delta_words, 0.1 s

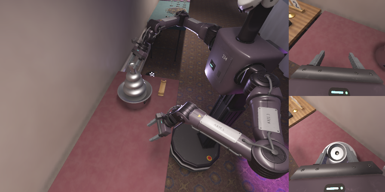R -94 602 821, -54 75 -38, -57 -1 82, 57. L 24 727 375, -67 74 -7, -11 0 99, 80. Base. Camera 984, -1 75 66, 100 2 0

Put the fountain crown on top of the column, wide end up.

R down 1 tipaway 0 open 15 L right 0 B500500500
